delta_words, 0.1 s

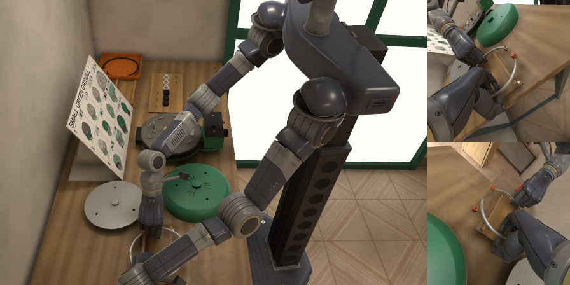R -98 1077 697, 0 100 0, 10 0 -100, 7, tips 18 31 107, 18 63 108, 6 43 74, -10 40 66, -21 39 60. L -94 1077 532, 0 100 0, -5 0 -100, 7, tips 17 -31 107, 18 -63 108, 6 -43 74, -10 -40 66, -22 -39 60. Base. Camera 1092, 5 69 72, 100 -8 0

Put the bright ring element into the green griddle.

R right 0 close 2t500502500i500497500m500500500r500500500l501500499 L right 0 close 2t500498500i500502500m500500499r500500499l501500499 B500500500
